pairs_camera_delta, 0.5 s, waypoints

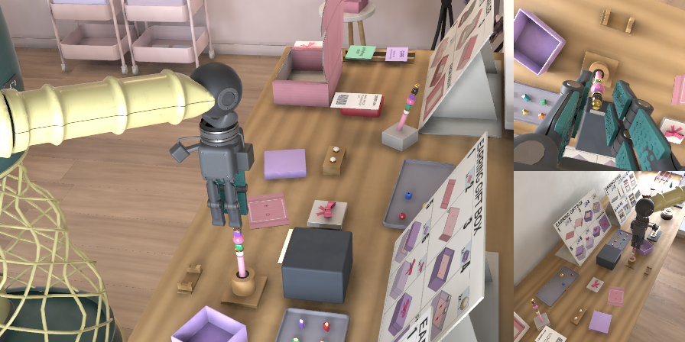R -47 68 1308, 8 84 53, 26 -53 80, 26. Camera 945, -8 -84 -54

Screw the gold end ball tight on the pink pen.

position x=-1 y=+2 z=-3 rotation rx=-1.7 ry=-17.6 rz=-11.0
